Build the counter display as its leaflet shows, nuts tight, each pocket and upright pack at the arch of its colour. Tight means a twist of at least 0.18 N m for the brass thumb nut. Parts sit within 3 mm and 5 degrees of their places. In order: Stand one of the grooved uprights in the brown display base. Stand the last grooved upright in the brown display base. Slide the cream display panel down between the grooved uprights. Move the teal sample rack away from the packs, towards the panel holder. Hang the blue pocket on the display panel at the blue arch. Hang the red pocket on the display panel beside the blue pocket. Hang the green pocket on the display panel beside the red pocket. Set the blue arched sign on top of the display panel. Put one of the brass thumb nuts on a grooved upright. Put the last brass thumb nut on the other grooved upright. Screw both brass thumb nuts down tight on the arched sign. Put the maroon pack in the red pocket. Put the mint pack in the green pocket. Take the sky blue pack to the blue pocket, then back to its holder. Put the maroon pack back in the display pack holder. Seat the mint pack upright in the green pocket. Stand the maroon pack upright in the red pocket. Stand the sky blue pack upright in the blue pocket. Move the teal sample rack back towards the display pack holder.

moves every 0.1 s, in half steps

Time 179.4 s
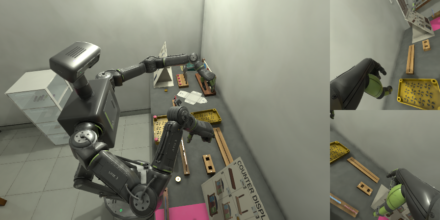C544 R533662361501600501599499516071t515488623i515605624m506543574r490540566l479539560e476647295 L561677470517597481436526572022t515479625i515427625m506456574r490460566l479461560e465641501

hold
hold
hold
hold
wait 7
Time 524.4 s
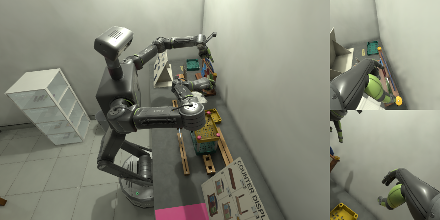C544 R557659448557580519576440526039t515520624i523574625m507574625r490540566l479539559e519619356 L578664548551585489512480403059t515504624i515403625m506457574r490460566l478461559e482627545

B505505500
hold
hold
hold
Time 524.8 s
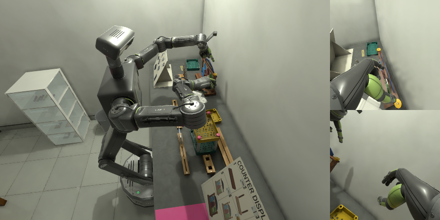C544 R557659448557580519576440526039t515520624i523574625m507574625r490540566l479539559e520619358 L578663549551585489512480403059t515504624i515403625m506457574r490460566l478461559e483627546

hold
hold
hold
hold
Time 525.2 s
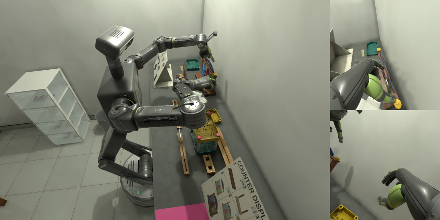C544 R558659449557580519576440526039t515520624i523574625m507574625r490540566l479539559e521619358 L579664550551585489512480403059t515504624i515403625m506457574r490460566l478461559e483627546

hold
hold
R489502503 L492502509496500499500
R478506512499498501500 L484512526491500497500
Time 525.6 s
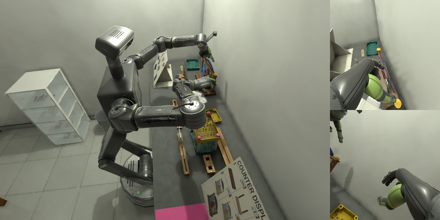C544 R557660449557580519576440526039t515520624i523574625m507574625r490540566l479539559e521619359 L578664550551585488512479403059t515504624i515403625m506457574r490460566l478461559e482627546

R464512524499498504500 L471522547486500498500
R450514532499498504500 L462530563482500496500
R444516535499496504500e507504548 L459540572477500495500
R446518534497496506500 L465550572476500494500
